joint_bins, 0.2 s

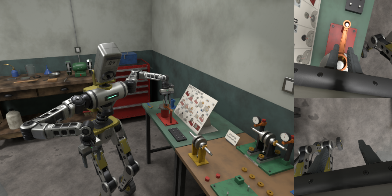R joints 61 80 -62 127 -94 92 -134, 330 -321 132, 0 0 -100, 0 -100 0, 70. L joints 87 132 -87 121 -73 73 -42, 214 495 171, 33 -18 -93, -48 -88 -1, 20. Torso joints 379. Base. Camera 1132 -723 850, -64 67 -39, 73 69 -2

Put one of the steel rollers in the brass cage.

128 128 128 128 128 128 128 162 116 105 149 132 123 138 160 45 128 128 128 128
